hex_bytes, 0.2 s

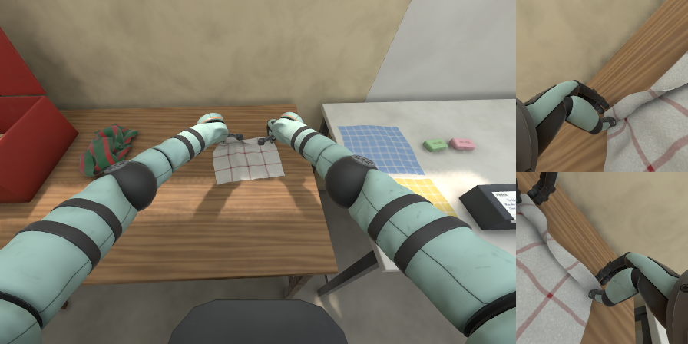R 51 554 592, -3 98 19, -17 -20 96, 19, tips 13 24 104, 18 54 106, 3 56 106. L -138 555 596, -3 98 19, 15 20 -97, 20, tips 14 -23 104, 18 -55 106, 3 -55 106. Base. Head 0 46. Camera 1374, 0 79 61, 100 0 0

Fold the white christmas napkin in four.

7ED8037CE80080080081A8097F88007FE8247FB7FD82B7F37E77FA7D58008008008097F58047FE8038007F38027E27FD800800800800800
